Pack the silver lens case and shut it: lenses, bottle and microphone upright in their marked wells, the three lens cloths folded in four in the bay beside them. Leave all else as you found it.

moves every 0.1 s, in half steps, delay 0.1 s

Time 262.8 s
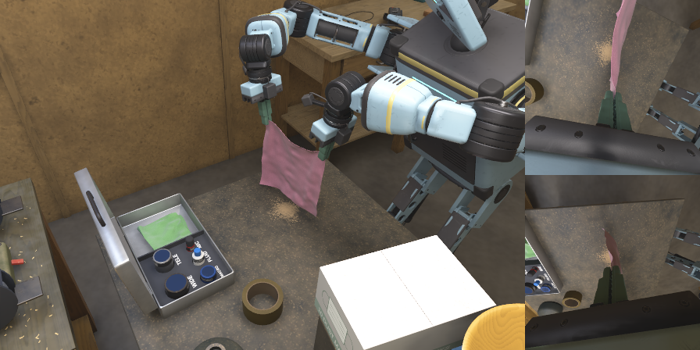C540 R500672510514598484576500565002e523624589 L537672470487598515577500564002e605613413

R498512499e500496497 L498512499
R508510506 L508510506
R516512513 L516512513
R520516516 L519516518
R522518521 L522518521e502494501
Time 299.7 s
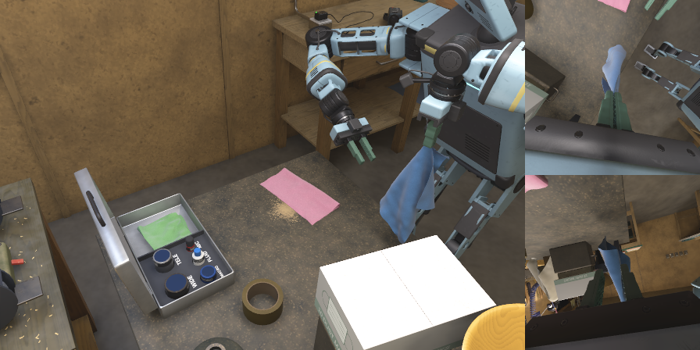C540 R573691491538538416591500541028e548655613 L594646449500600500569500572002e657603406

hold
hold
hold
hold
hold
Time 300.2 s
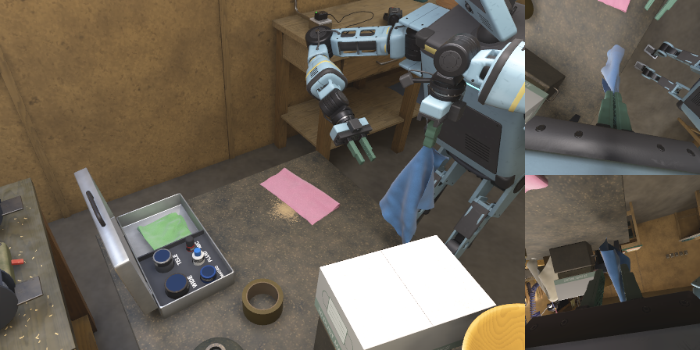C540 R573691491538538416591500541028e548655613 L594646449500600500569500572002e657603406

hold
hold
hold
hold
hold
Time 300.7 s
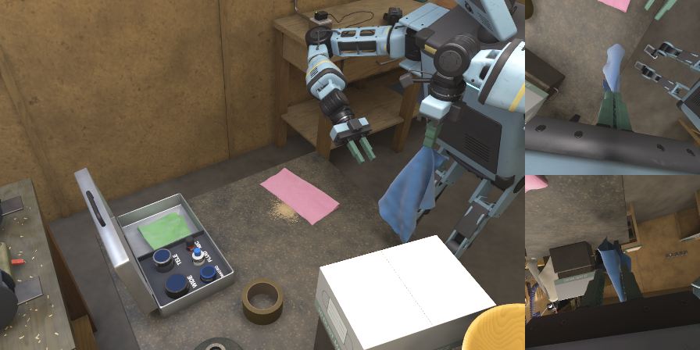C540 R573691491538538416591500541028e548655613 L594646449500600500569500572002e657603406

hold
hold
hold
hold
hold
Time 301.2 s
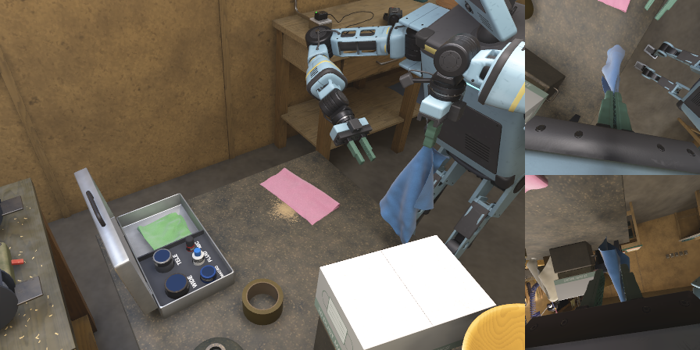C540 R573691491538538416591500541028e548655613 L594646449500600500569500572002e657603406

hold
hold
hold
hold
hold
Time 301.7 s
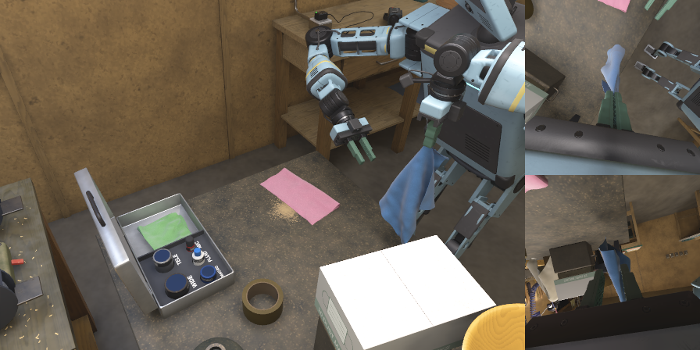C540 R573691491538538416591500541028e548655613 L594646449500600500569500572002e657603406

hold
hold
hold
hold
hold
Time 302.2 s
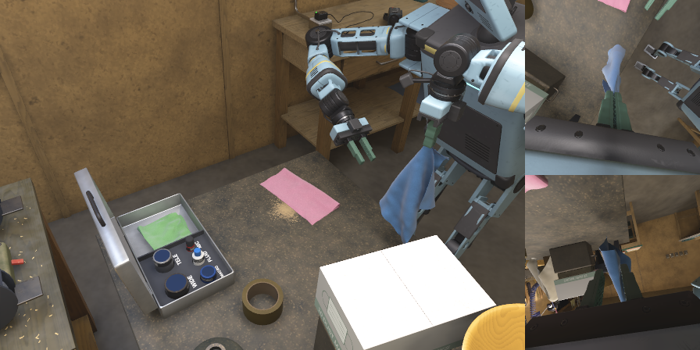C540 R573691491538538416591500541028e548655613 L594646449500600500569500572002e657603406

hold
hold
hold
hold
hold
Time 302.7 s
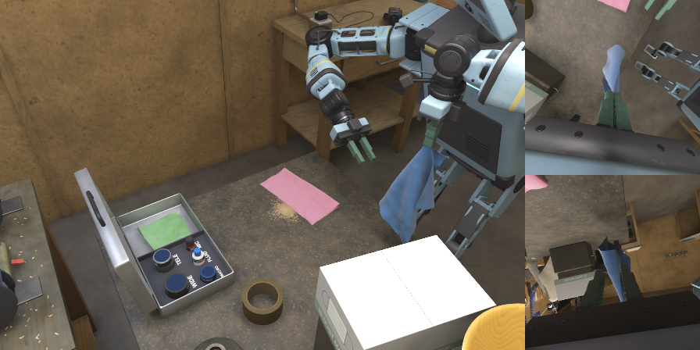C540 R573691491538538416591500541028e548655613 L594646449500600500569500572002e657603406

L500500503500508500500
L500500503500514500500
L502500504500518500500
L501500506500520500500
L499500507500524500500
L501500508500526500500
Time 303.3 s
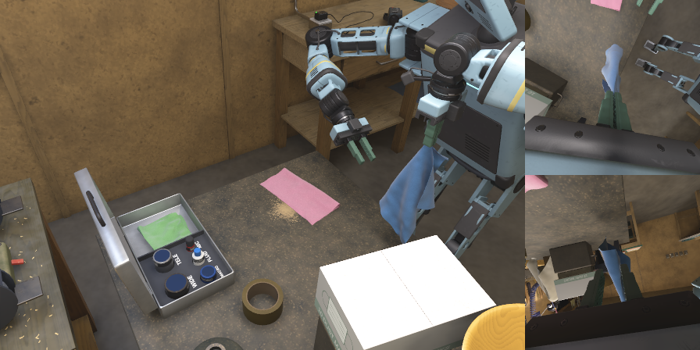C540 R573691491538538416591500541028e548655613 L594646450500600500578500563002e657604406

L502500507500526500500
L502498507500528500500
L501498508500530500500
L501500508500530500500
L501500508500532500500e497502500
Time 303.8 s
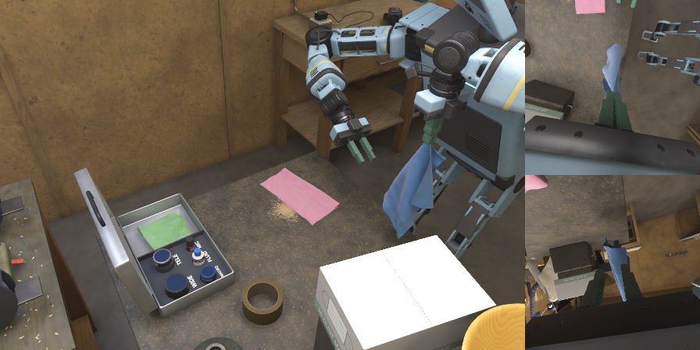C540 R573691491538538416591500541028e548655613 L595646453500600500592500540002e655605406

L501500508500532500500
L501500508500532500500
L501500508500532500500
L501500508500532500500
L502500507500532500500
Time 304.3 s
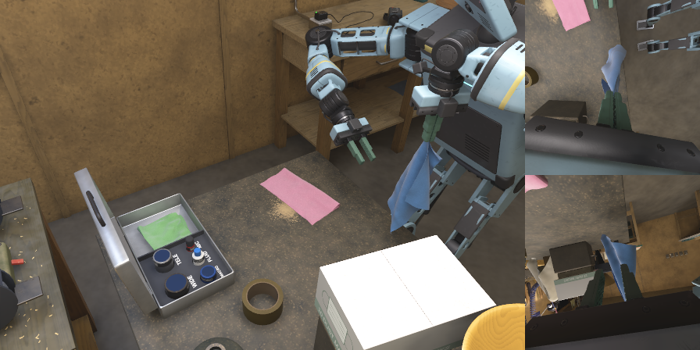C540 R573691491538538416591500541028e548655613 L595646455500600500599500511002e653606406

L502500507500530500500e497502500
L501498508500528500500
L501498508500528500500
L499500507500526500500
L501500506500524500500
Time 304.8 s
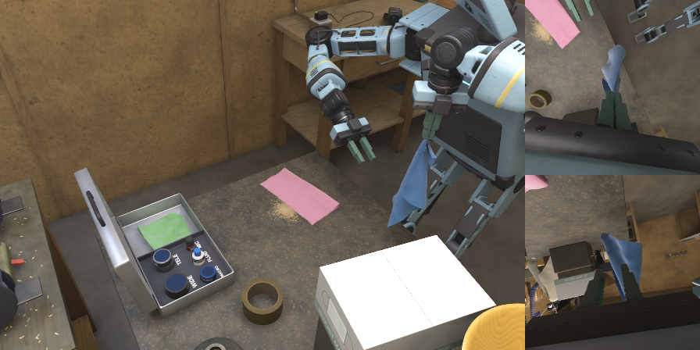C540 R573691491538538416591500541028e548655613 L595646457500600500598500482002e652608406

L501500506500522500500
L501500506500518500500
L501500506500514500500
L500500503500510500500
hold
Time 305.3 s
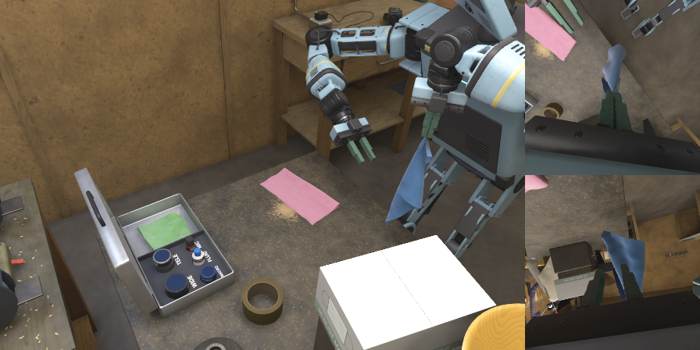C540 R573691491538538416591500541028e548655613 L595646459500600500593500464002e650609406

hold
hold
hold
hold
hold
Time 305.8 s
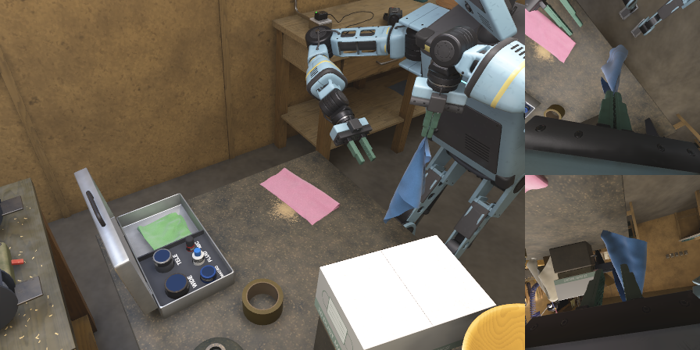C540 R573691491538538416591500541028e548655613 L595646459500600500593500462002e650609406

hold
hold
hold
hold
hold
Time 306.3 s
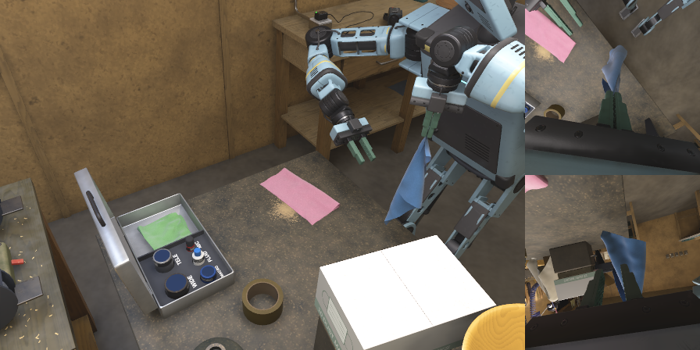C540 R573691491538538416591500541028e548655613 L595646459500600500593500462002e650609406

hold
hold
hold
hold
hold
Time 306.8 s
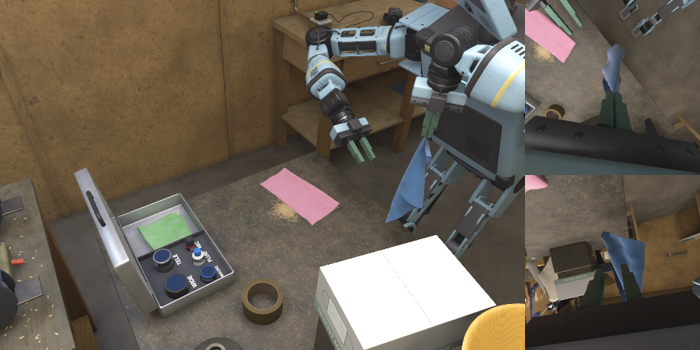C540 R573691491538538416591500541028e548655613 L595646459500600500593500462002e650609406

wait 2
R498494490498496499494
R495488481497494497500
R491482470495492496500
R490476461494488498500
R495476455494486498500
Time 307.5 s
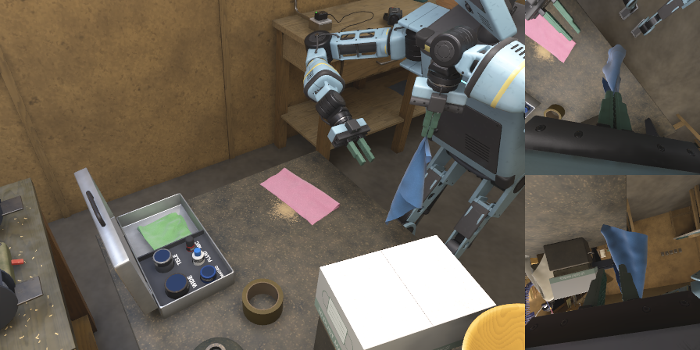C540 R572688486543535417589499546022e547658609 L595646459500600500593500462002e650609406

R498476452495488496500
R502480450495488496500
R505484450494486495500
R508490452494486495500
R512496453493486496500
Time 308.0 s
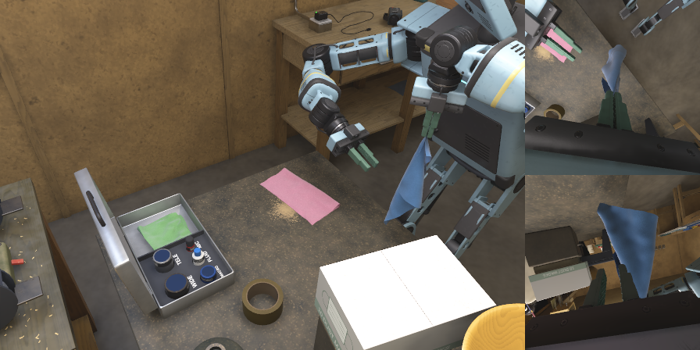C540 R572683473555529422582499557022e545663594 L595646459500600500593500462002e650609406

R519500454493486496500
R522502454495486496500e504514441
R524504458495488496500
R528504463495490496500
R523506472497492497500
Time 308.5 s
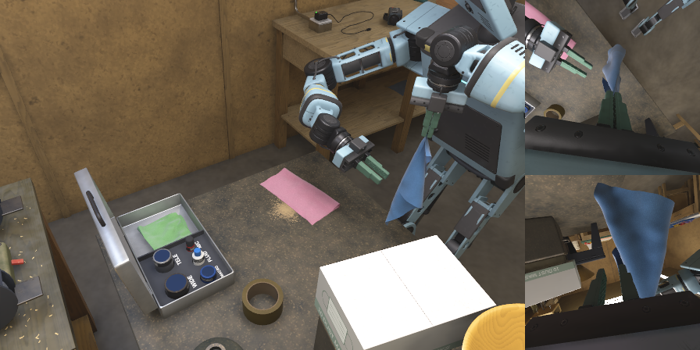C540 R578683461566523428574500568022e546669578 L595646459500600500593500462002e650609406

R515504481496492499500
R508502491
hold
R500500500
hold
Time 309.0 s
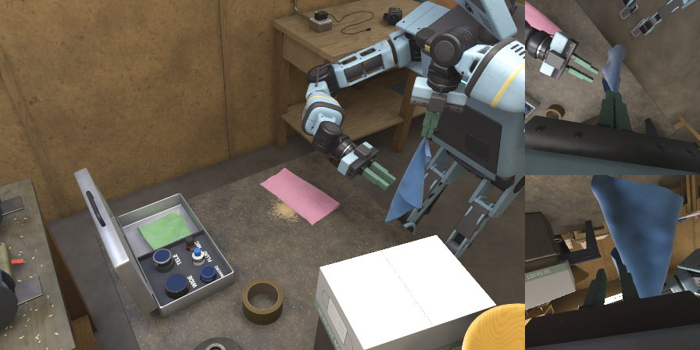C540 R581684457569520431570501571022e548672572 L595646459500600500593500462002e650609406

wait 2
R503502497
R507502495
R510504490
R514504489
R517504485
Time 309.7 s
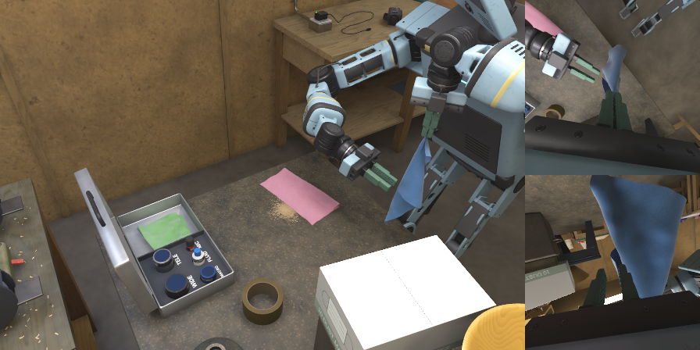C540 R582684456569520431571500571022e548672571 L595646459500600500593500462002e650609406

R518504484
R515506484501500498500
R514504486
R512502489
R508502494
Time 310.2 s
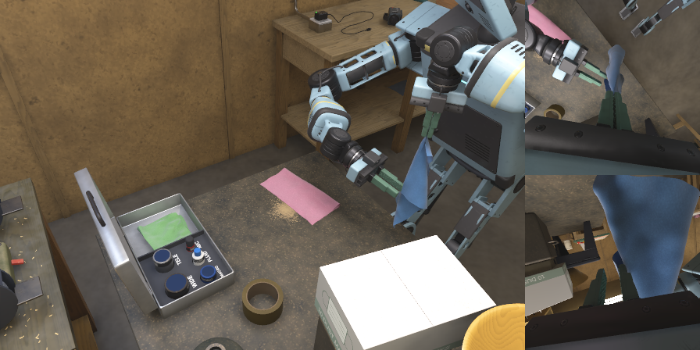C540 R586686452570520431570499571022e549673566 L595646459500600500593500462002e650609406

hold
hold
hold
hold
hold
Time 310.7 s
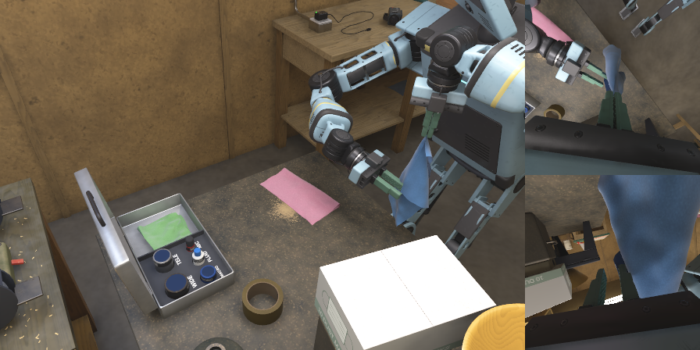C540 R587686451570520431570500571022e549673566 L595646459500600500593500462002e650609406

hold
hold
hold
hold
hold
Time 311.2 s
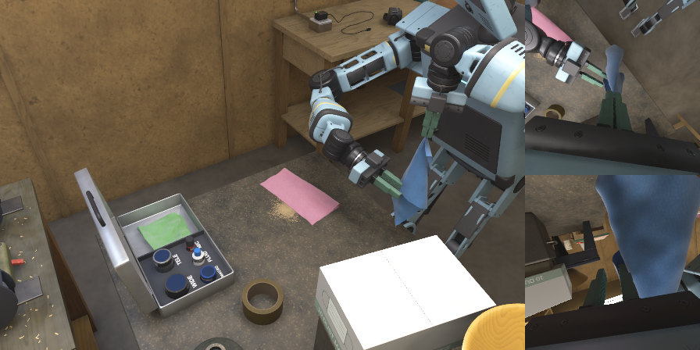C540 R587686451570520431570500571022e549673566 L595646459500600500593500462002e650609406

hold
hold
hold
hold
hold
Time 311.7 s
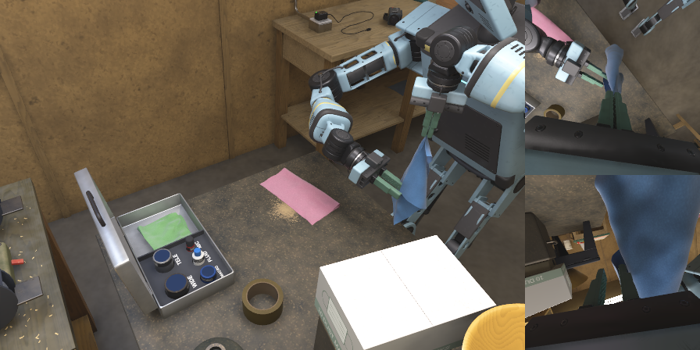C540 R587686451570520431570500571022e549673566 L595646459500600500593500462002e650609406

hold
hold
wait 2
R501500498502500501494
hold
R500500500500500500494
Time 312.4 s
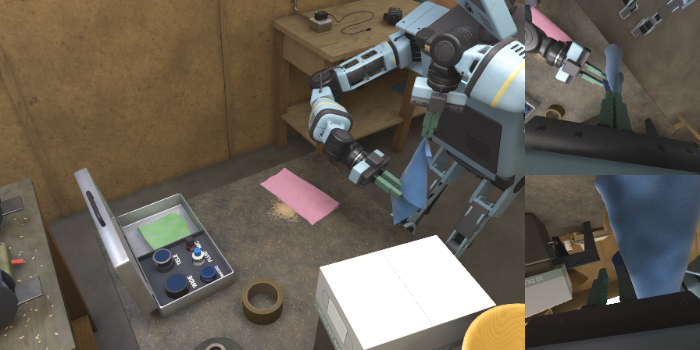C540 R588686451569521431570500571016e549673566 L595646459500600500593500462002e650609406

hold
R500500500500500500497
R500500500
R500500500500500500497
hold
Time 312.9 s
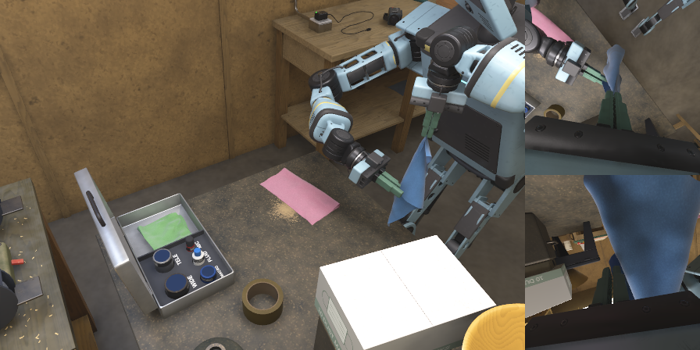C540 R588686451569521431570500571002e549673565 L595646459500600500593500462002e650609406

hold
hold
hold
R500500500500500500504
hold
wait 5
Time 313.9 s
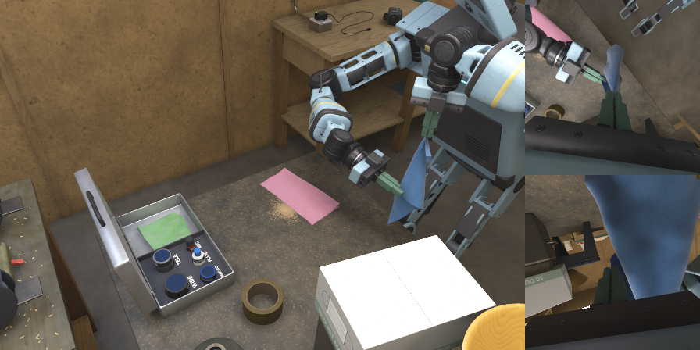C540 R587686451569521431570500571002e549673566 L595646459500600500593500462002e650609406

hold
R501498506503500503500 L504498498500506500500
R500496513506502505500 L510496498500512503500
R499494517509502508500 L515494497500514503500
R499492520509502508500 L515494497502516501500e515496494
R501492521510500510500e483456515 L515496497500518500500
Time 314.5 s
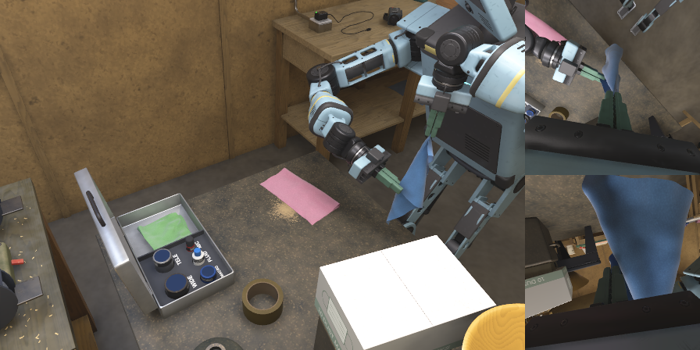C540 R588685454568527432571499570002e547669568 L598645458499600500589501455002e652609405

R501492521512500510500e484450513 L518496497499520502500
R501492521512502510500e484450513 L519496495500520503500
R501492524512502510500 L519498495502520501500
R501492527514502511500 L518500497502524501500
R499488527513502513500 L518500497500524503500
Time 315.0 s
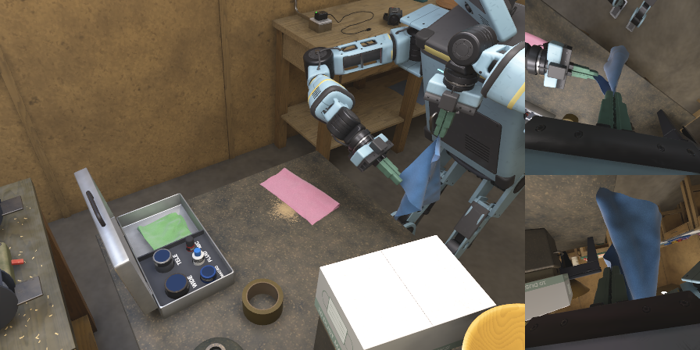C540 R588682460563541434573498569002e543657572 L603644457497600501579503438002e656610403

R499490530516502513500 L519504495500524503500
R499490530516502513500 L519504495500526503500
R500488528516502513500 L519506495500526503500
R500488528516502513500 L518508497500526503500
R499488530516504515500 L518510497502528501500
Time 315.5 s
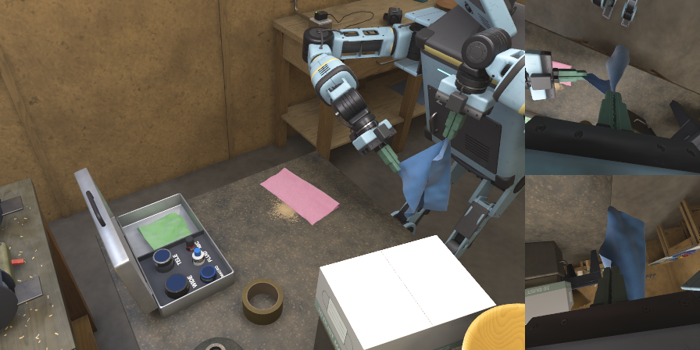C540 R588679468556557440575497567002e541641575 L608645456495600502561505421002e660613400

R499490533516504515500 L517512498502528501500
R499490533517502514500 L517512498500528503500e519510490
R500490531517502514500 L517514498500528503500
R500488531517502514500 L517516498500528503500
R500490531517502514500 L515520497500528503500
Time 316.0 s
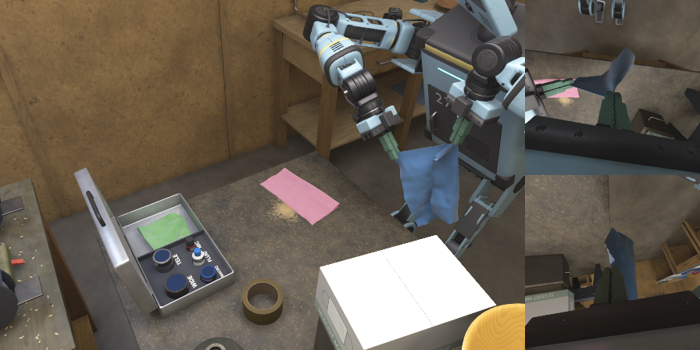C540 R588676476545572448577498564002e542625578 L612649455493600505538507408002e665617397

R499488530517504514500e513448503 L514518499500526503500
R499490533517504514500e515450504 L513520500499526502500
R499490533516502513500e515456504 L513522500499526502500
R498492532516502513500 L510524500499526502500
R497488529517502514500 L508520499499524502500
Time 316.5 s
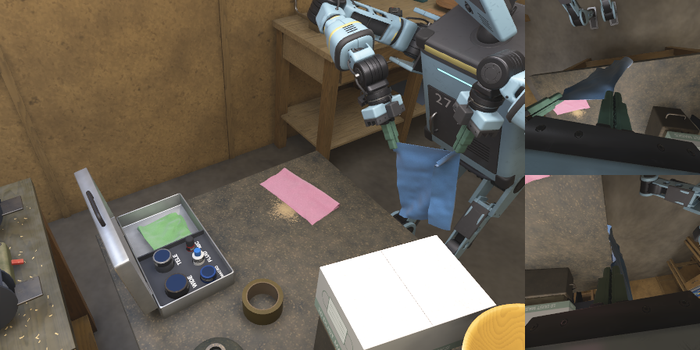C540 R588673485535584458579498561002e546613579 L616655456492599508513509401002e668623395

R498492532517502514500 L508524499500524500500
R496492530516502513500 L510526500500524500500
R497492529514504511500 L507524501497522500500
R497494529514504511500 L507524501497520500500e505510497
R496494527514502511500 L507524501497518500500e504508498
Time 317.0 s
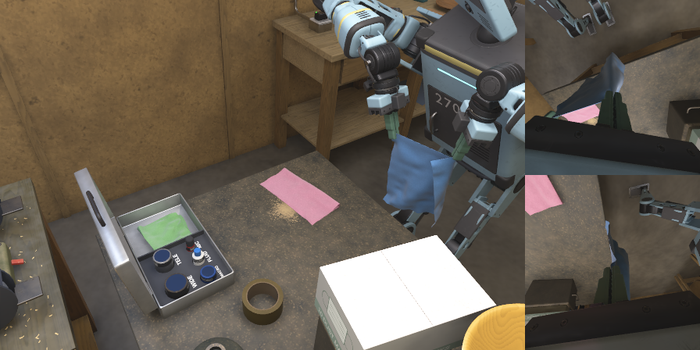C540 R589670491524592468581499559002e550603579 L617662457491599511490510401002e669628393

R494494526512500510500 L506524499497516500500e501512498
R495494525512502510500 L504524501496516499500e500508497
R495494525511502509500 L504520498496514499500e497508500
R495496522512500507500 L504518498497512497500e494512501
R495498516 L505512497495506496500e498502499
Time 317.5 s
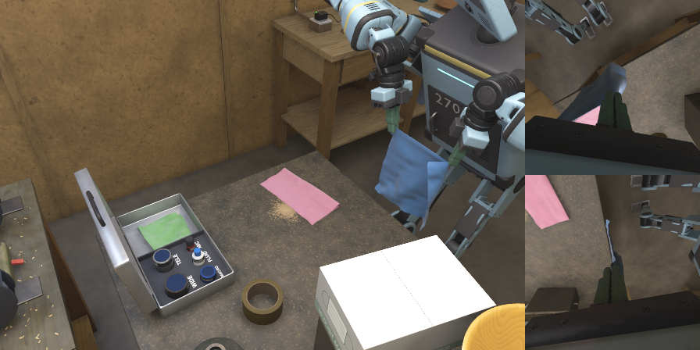C540 R589668496516596476582501558002e553597579 L617668459490599513474510404002e669631393

L506506492e499494502
Le500498500
hold
hold
hold
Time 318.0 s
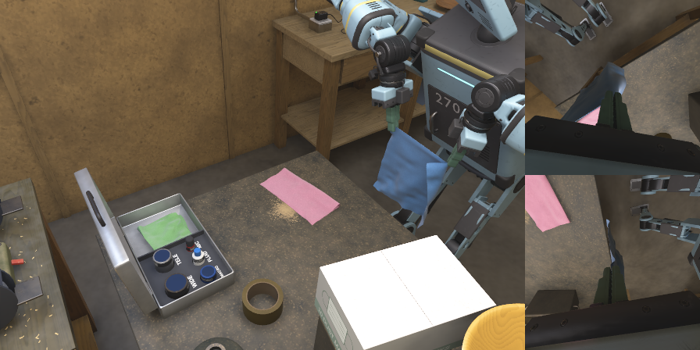C540 R589668497516596478582500558002e554596579 L617669460490599513472510405002e669632393

hold
hold
hold
hold
hold
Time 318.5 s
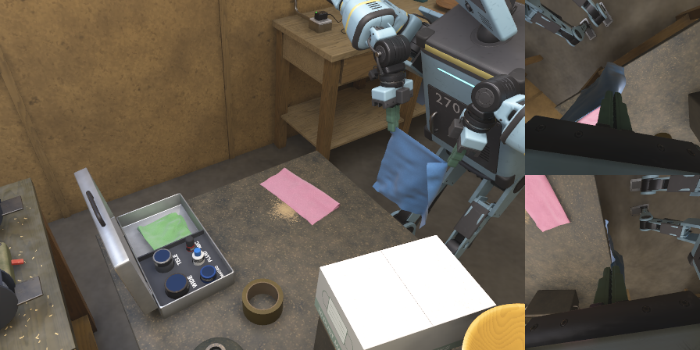C540 R589668497516596478582500558002e554596579 L617669460490599513472510405002e669632393

hold
hold
hold
hold
hold
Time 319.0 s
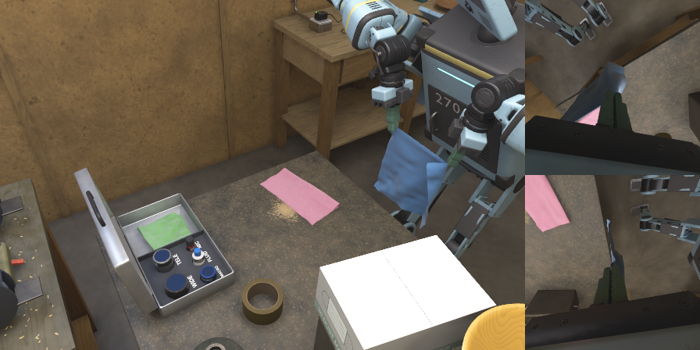C540 R589668497516596478582500558002e554596579 L617669460490599513472510405002e669632393

hold
hold
hold
hold
hold
